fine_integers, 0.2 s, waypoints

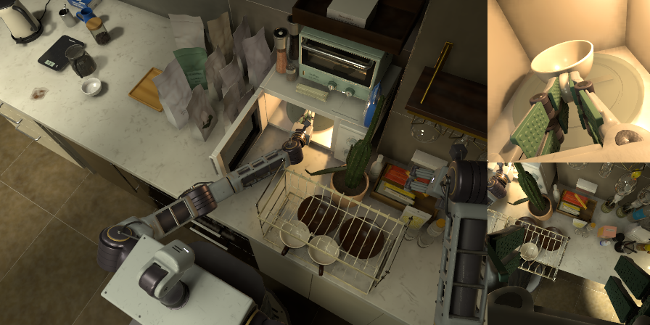R 510 -435 611, 34 9 -94, 7 -100 -7, 112. L 898 63 84, 94 17 -30, 18 -98 1, 13. Camera 28 -330 1460, 35 33 -87, 51 -85 -12
50997,-43503,61072,-30152,-857,-5267,11189,89796,6290,8358,-24503,-2228,-17903,1332

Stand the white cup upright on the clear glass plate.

50952,-43467,61101,-30149,-864,-5271,11194,89851,6307,7629,-24455,-2225,-17975,136
